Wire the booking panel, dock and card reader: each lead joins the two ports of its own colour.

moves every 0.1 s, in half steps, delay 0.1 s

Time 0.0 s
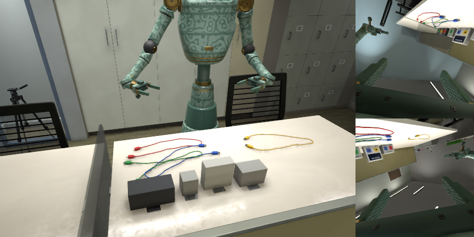C529 R464619555587506452549501587110e456564613 L606616560413507451549504413110e632574645

hold
L500490500
L500474500
L500448500
L500418502
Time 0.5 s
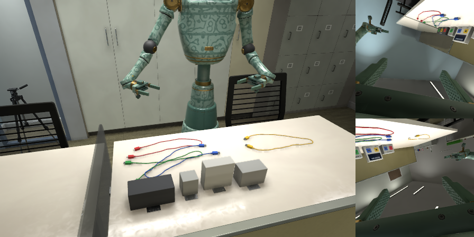C529 R464620555587506452549501587110e455563613 L606612560413507451549504413110e633574646

L500402502
L500396500e520488536
L500394500e520490526
L500394500e525488520
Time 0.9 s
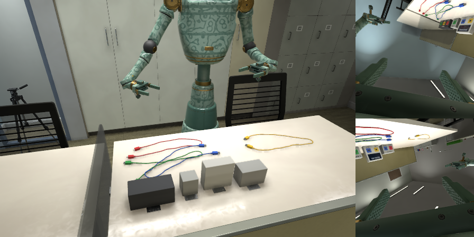C529 R464619555587506452548501587110e455563612 L606590560413508451549504413110e637571655

L500396502e530486513
L500394500e533484508
L500394500e536484500
L500394500e539482494
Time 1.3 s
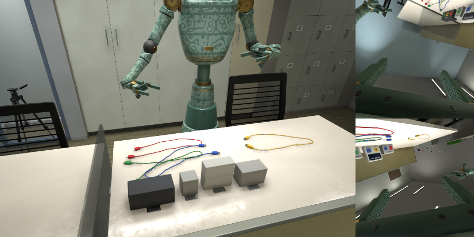C529 R464619555587506452549501587110e455564613 L606570560413508451549504413110e643568659

L500398500e540482489
L500402500e539480484
L500424500e531484483
L502448500
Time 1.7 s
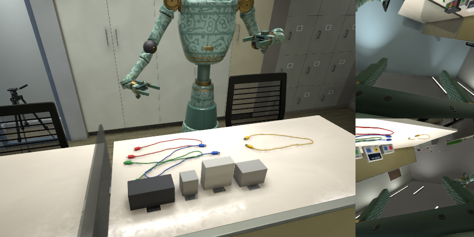C529 R464619555587506451549501587110e455563612 L606546560413508451549504413110e653564657

L500472500
hold
L500498500
hold
hold
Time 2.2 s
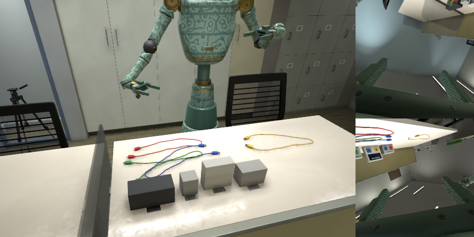C529 R464619555587506452549501587110e455563612 L606541560413507451549504413110e656562655

R500498500500500502500
R500500498497496506500
R501504496492492513500
R502506490488488524500
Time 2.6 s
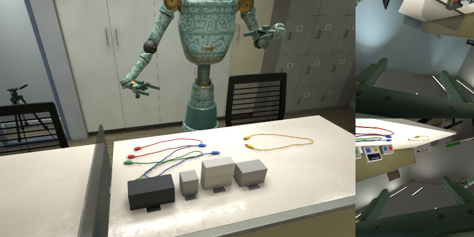C529 R464620555588508453547504588110e456564613 L606541560413507451549504413110e656562655

R505506485482482534500
R495504481472478544500e498502512
R472498473464474557500e483494515
R457492464454468567500e473490518
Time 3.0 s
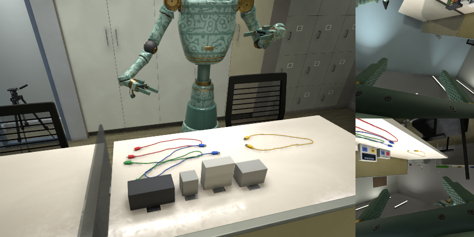C529 R464621552589524462532526591110e456564614 L606541560413507451549504413110e656562655

R458484459447460572500e469486517
R467476454440452577500e468484519
R476468451434444578500e464480520
R490460452433436576500e460476520
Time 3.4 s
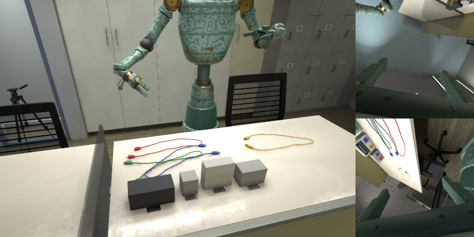C529 R456617542576558470480564574110e449561618 L606541560413507451549504413110e656562655

R508454455431430572500e460474520
R529452460432426566500e462472520
R549452472436424558500e464472518
R563454484441426551500e469472515
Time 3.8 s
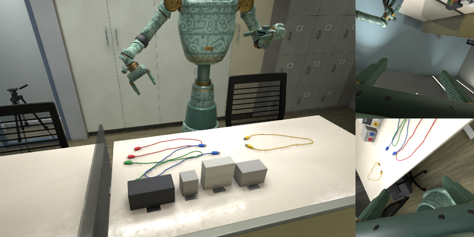C529 R459607532550580466415553501110e441555622 L606541560413507451549504413110e656562655

R572458496446430542500e471474513
R574462504452436533500e476476510
R569470512462446524500e480480509
R554476515471458517500e487484506
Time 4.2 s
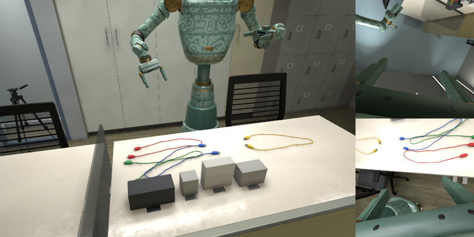C529 R473599531544580459417518447110e434550625 L606541560413507451549504413110e656562655

R540484513480470511500e491490507
R523490508489484504500e493494503
R508496503496494499500
R500498500
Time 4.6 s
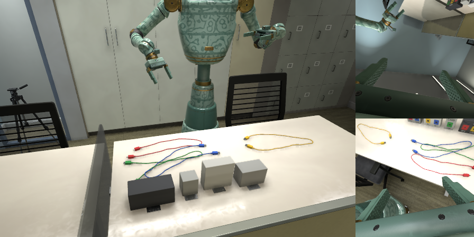C529 R482595534546577457432500427110e432547626 L606541560413507451549505413110e656562655

hold
hold
B501499502
B502494510
B504488521
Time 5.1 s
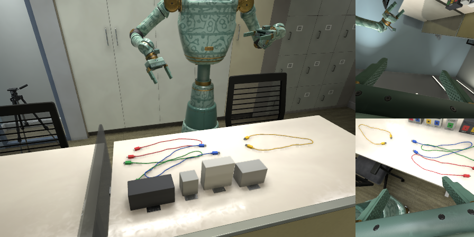C529 R482595534547577457432500427110e432547625 L606541560413507451549504413110e656562655

B507481531
B510475540
B513470550
B515466558
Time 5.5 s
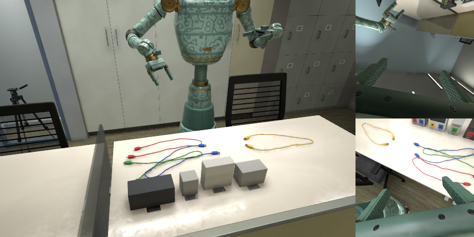C529 R485595524551577461439500421110e426547611 L606541562418507443557504418110e647562661

B516462565
B518459570
B519457574
B520455577
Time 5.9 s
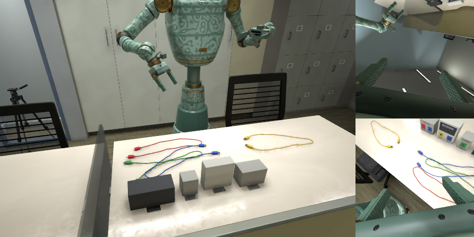C529 R494595505557577472455500410110e420547578 L605541565431507428572504431110e626562670

B520454578
B520455576
B520457574
B519459571
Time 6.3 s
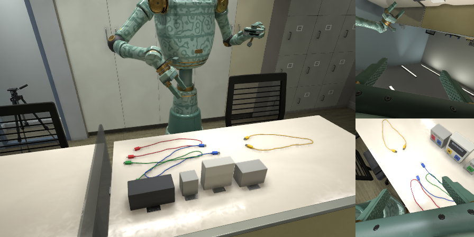C529 R510595483562577486478500402110e420547537 L604541569450507414587504450110e599562676

B517461567
B515465559
B513469552
B510474543
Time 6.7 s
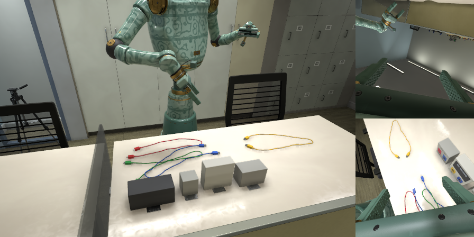C529 R528595469564577499499500400110e429547503 L602541571469507405595504469110e575562675

B508480534
B505486523
B503492513
hold
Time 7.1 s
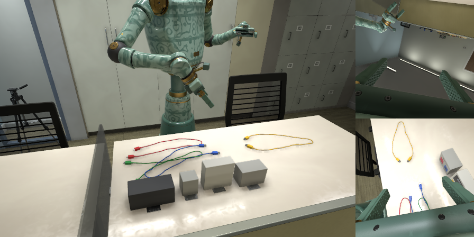C529 R538595462563577506510500400110e436547486 L600541573479507402598504479110e563562673

hold
hold
hold
hold
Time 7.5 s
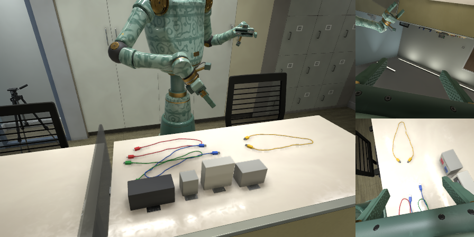C529 R539595462563577507510500401110e436547485 L601541573480507402598504480110e562562673

hold
R500504500e499498494 L500504500e510492517
R501516502e498498485 L501516502e520484537
R500528500e496504482 L501528502e525488541
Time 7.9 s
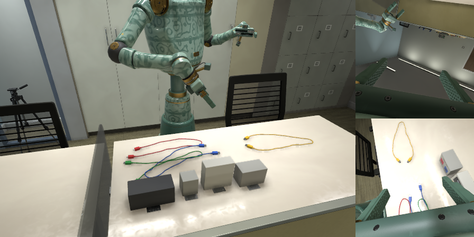C529 R539596462563577507510500401110e436547484 L600541573480507402598504480110e563561674

R500538500e497514483 L500538500e525498536
R500546500e498522485 L499546498e521506530
R498548501e500526488 L500548500e516512523
R498546501e501528490 L500546500e512518516
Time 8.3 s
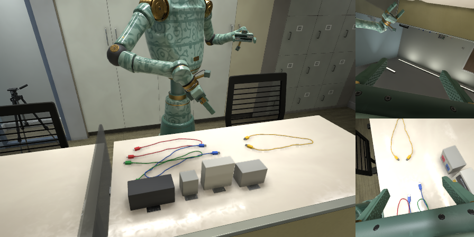C529 R539604462564577507510500401110e436550481 L601550573480507402598505480110e568561682

R500538500e501526490 L500538500e512522512
R500536500e501526490 L500536500e511522510
R500538500e501528490 L498540501e508524509
R500540500e501530490 L498542501e508526509
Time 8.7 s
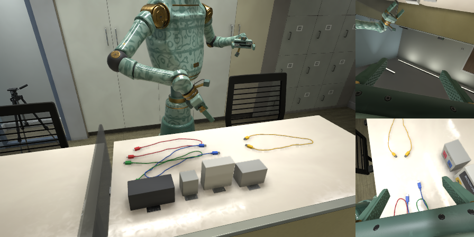C529 R539614462563577507510500401110e436556479 L601559573480507402598504480110e570565685

R500540500e501530490 L500540500e510526508
R500540500e499530491 L500538500e509526506
R498538501e499530491 L500538500e509528506
R498540501e501530490 L500542500e508528505
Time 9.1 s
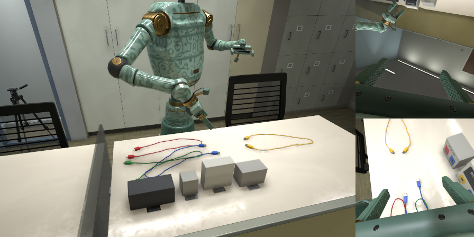C529 R539622462563577507510500401110e436563476 L601568573480507402598504480110e572571687

R500542500e504530491 L500542500e508528505
R500538500e503526489 L500536500e508526505
R500538500e503524489 L500536500e508526505
R500534500e502522487 L498536501e509524506
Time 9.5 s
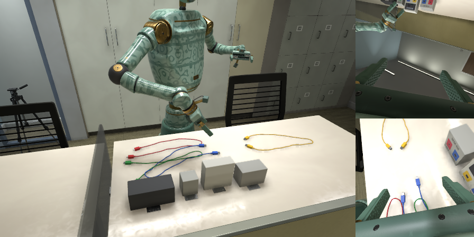C529 R539631462563577507510500401110e436569474 L601577573480507402598505480110e574577688

R498524501e501516486 L498526501e510520508
R500512500e500506488 L498512501e509510506
Re501498494 Le505498504
hold
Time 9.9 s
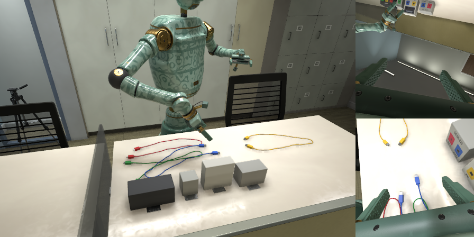C529 R539638462563577507510500401110e436572472 L601583573480507402598505480110e576581690

hold
hold
hold
E494500
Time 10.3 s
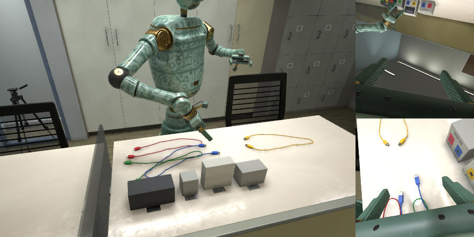C529 R539638462563577507510500401110e436572471 L600583573480507402598505480110e576581690

E473500
E442500
E409500
E383500
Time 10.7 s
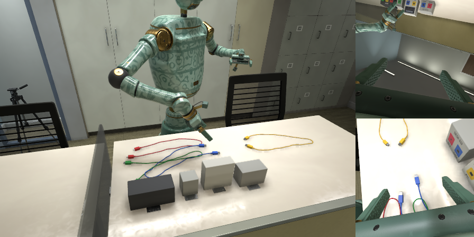C529 R539638462563577507510500401110e436572471 L600583573480507402598505480110e576581690

E368500
E368500
E382500
E408500
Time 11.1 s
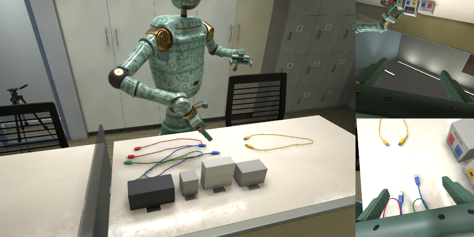C529 R539638462563577507510500401110e436572471 L600583573480507402598505480110e576581690

E443500
hold
hold
hold
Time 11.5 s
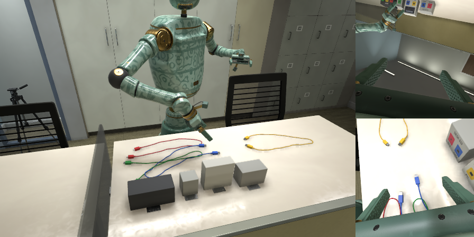C529 R539638462563577507510500401110e436572471 L600583573480507402598505480110e576581690

hold
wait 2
R502544500500498500460
R504586502500498500460
R510596502500498500460
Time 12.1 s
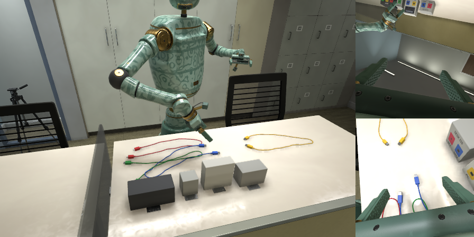C529 R539642462563577507511500401110e437575472 L600583573480507402598505480110e576581690

R514586503
R510550502498498500500
hold
R498500500500500502460
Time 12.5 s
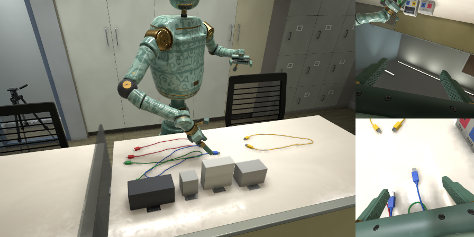C529 R542659463564577508513500401104e443587477 L600584573480507402598505480110e576581690

R498500500500500502460
R500500500500500500463
hold
hold
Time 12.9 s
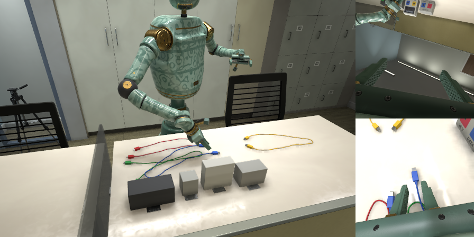C529 R541659463563577508513500401027e443587477 L600584573480507402598505480110e576581690

R514518501500502500500
R528536501500504500500
R534538504
R530536503
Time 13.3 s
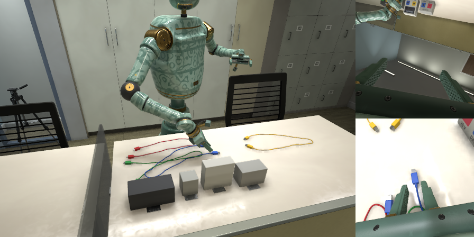C529 R544662463563577508512500401027e447591479 L600583573480507402598504480110e576581690

R520526503
R512514503
hold
R502502500
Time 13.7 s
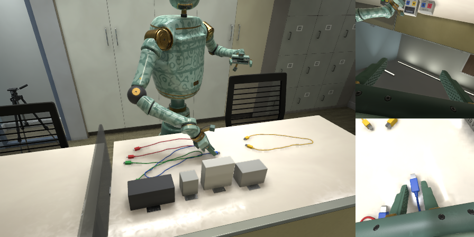C529 R550669463563577507511500401027e453596481 L600583573480507402598505480110e576581690

R500500500
R500500500500500500473
hold
hold
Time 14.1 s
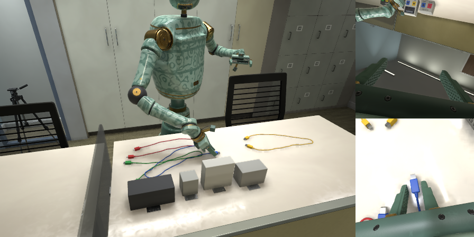C529 R550670463563577507511500401015e453596481 L600584573480507402598505480110e576581690

hold
R500496500
R500490500
R502480498500506500500
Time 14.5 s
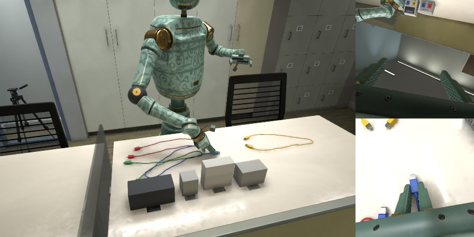C529 R550669463563577507511500401014e453596481 L600584573480507402598505480110e576581690

R504470494500518500500
R509464488500528500500
R515464485500534500500
R519466481500536500500
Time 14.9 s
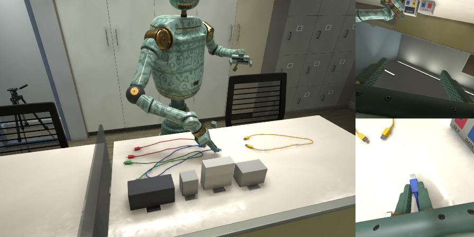C529 R551663462564577499499500400014e451595481 L600583573480507402598505480110e576581690

R521468477500536500500
R523472475500536500500
R525478473498536500500
R525480471498538500500
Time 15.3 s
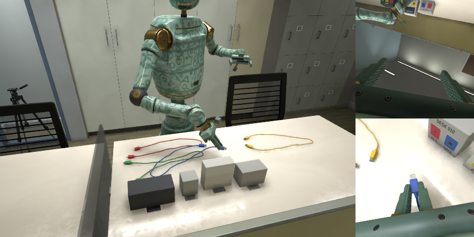C529 R556656456560577480469500405014e453600486 L600583573480507402598505480110e576581690

R525484471500538500500
R526488469500536500500
R526494467498536500500
R526498467498536500500
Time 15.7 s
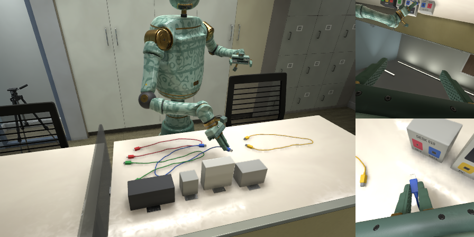C529 R561653450554577466446500416014e463607492 L600583573480507402598505480110e576581690

R524502467500536500500
R522508469500536500500
R520514469498536500500
R516518469498536500500
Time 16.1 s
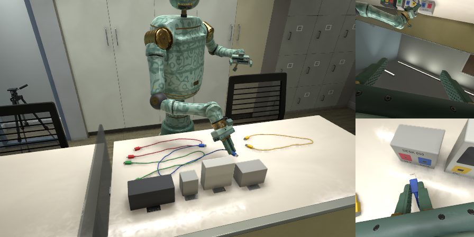C529 R567654442541577451423500437014e476611498 L600584573480507402598505480110e576581690

R511522471500536500500
R507524474500536500500
R503524478498536500500
R501520484498532500500
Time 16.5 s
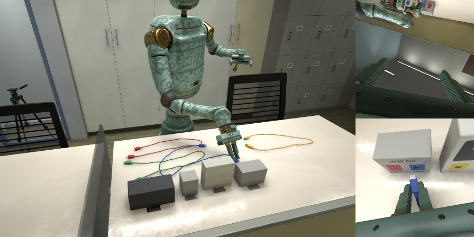C529 R569659436527577443410500457014e490611501 L600584573480507402598505480110e576581690

R498514492500528500500
R498506496500520500500
R498502498500510500500
hold
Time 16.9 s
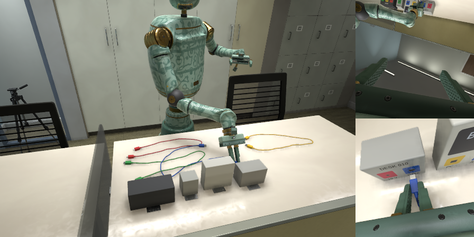C529 R569662434515577438403500477014e499610504 L600584573480507402598505480110e576581690

hold
hold
R500498500498498500500
R502496498496498502500
R502496494
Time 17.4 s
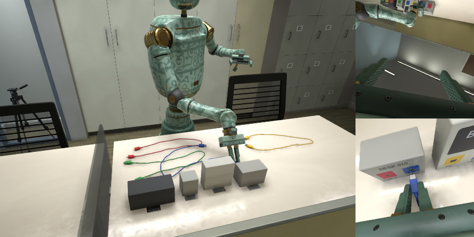C529 R569662434514577437402500478014e499610504 L600584573480507402598505480110e576581690

R502496492
R502498490
R502498490
R502498490
